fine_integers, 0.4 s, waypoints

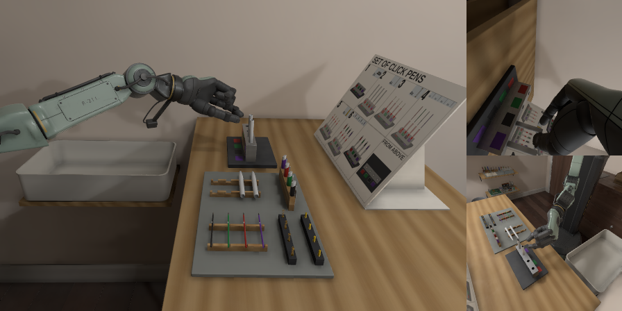R 735 237 941, 83 -39 -40, 46 88 8, 7, tips 20 38 149, 21 75 150, 8 52 89, -13 49 80. Camera 544 -578 1225, 20 88 -43, 98 -21 3
73526,23746,94108,5268,19220,-2309,680,1957,3750,14877,2080,7483,15015,838,5198,8934,-1345,4854,7952

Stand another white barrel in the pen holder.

72699,18496,96609,9840,20695,-745,734,1970,3813,14882,2051,7413,15007,834,5202,8869,-1345,4852,7989
